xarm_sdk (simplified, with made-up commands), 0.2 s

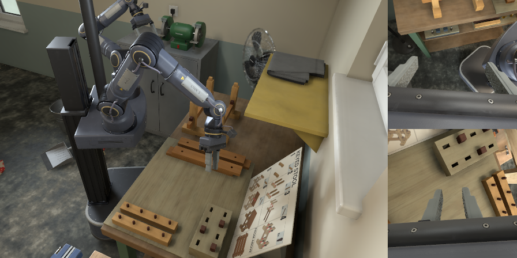R 444 -485 191, -4 -50 -87, -73 -58 37, 31. L 190 382 376, 43 -44 -79, -71 -70 0, 110. Base. Camera 265 -1164 928, 11 77 -62, 99 -10 5
right.set_servo_cartesian([444.0, -485.1, 191.1, 157.1, -19.8, -43.2])
right.set_gripper_position(239)
left.set_servo_cartesian([190.3, 382.1, 375.8, 180.0, -37.9, -45.2])
left.set_gripper_position(848)
base.move(0.0, 0.0, 0.0)

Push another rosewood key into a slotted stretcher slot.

right.set_servo_cartesian([441.3, -521.7, 180.5, 159.4, -23.1, -53.4])
left.set_servo_cartesian([190.1, 382.2, 375.8, 180.0, -37.9, -45.2])
